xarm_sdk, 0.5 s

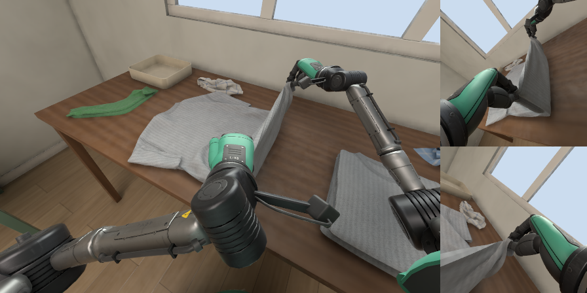R 705 -410 978, 58 3 -81, 81 3 58, 0, tips 17 38 125, 21 52 126, 5 49 126, -12 47 121, -28 49 109. L 372 -113 975, 39 -12 -91, -87 29 -41, 0, tips 15 -45 123, 22 -51 126, 4 -48 125, -13 -47 122, -28 -49 110. Base. Head -12 38. Camera 145 -18 1282, 68 -16 -72, -21 -98 3
right.set_servo_cartesian([704.9, -410.2, 978.1, 144.4, -0.1, 92.4])
right.set_gripper_position(0)
right.move_thumb(16.6, 38.1, 125.0)
right.move_index(21.5, 51.9, 126.1)
right.move_middle(5.3, 49.0, 125.5)
right.move_ring(-12.4, 47.2, 121.2)
right.move_little(-27.6, 48.9, 109.4)
left.set_servo_cartesian([371.6, -113.1, 975.4, -156.0, 0.5, -108.0])
left.set_gripper_position(0)
left.move_thumb(15.0, -44.7, 123.1)
left.move_index(22.2, -51.0, 125.9)
left.move_middle(3.9, -48.0, 125.0)
left.move_ring(-12.6, -46.6, 122.0)
left.move_little(-28.1, -49.3, 109.6)
base.move(0.0, 0.0, 0.0)
head.move(-12.0, 38.1)

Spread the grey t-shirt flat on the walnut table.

right.set_servo_cartesian([701.8, -411.0, 910.4, 148.7, -0.1, 93.6])
right.move_thumb(21.5, 82.5, 98.4)
right.move_index(18.1, 24.3, 111.9)
right.move_middle(4.9, 36.5, 118.2)
right.move_ring(-12.4, 47.0, 121.1)
left.set_servo_cartesian([368.1, -115.0, 908.1, -157.4, 0.4, -106.6])
left.move_thumb(21.0, -82.2, 99.3)
left.move_index(17.7, -24.6, 111.8)
left.move_middle(4.7, -36.5, 118.7)
left.move_ring(-12.6, -47.1, 122.0)
left.move_little(-28.0, -49.3, 109.6)
base.move(-0.1, -0.1, 0.0)
